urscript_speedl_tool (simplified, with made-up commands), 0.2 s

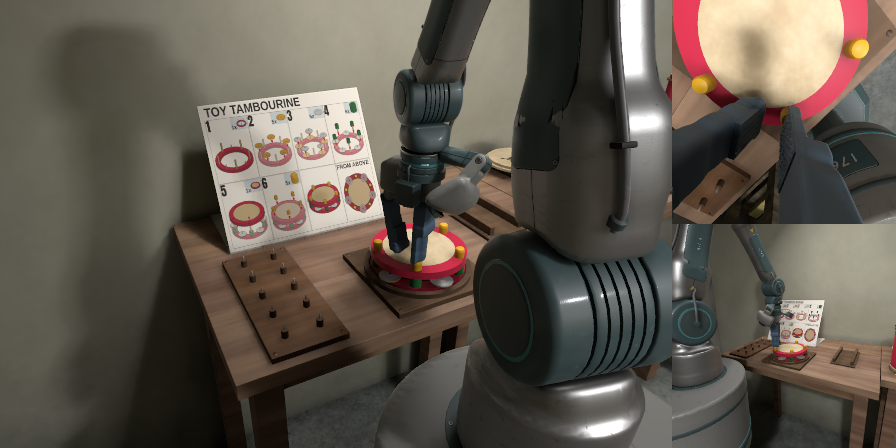R 122 408 656, 0 100 0, 76 0 -64, 19. Camera 491, -1 48 88, 100 1 0

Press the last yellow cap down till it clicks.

speedl(in_tool([-0.001, 0.002, 0.041, 0.00, 0.00, 0.00]), a=5)
rq_move(202)
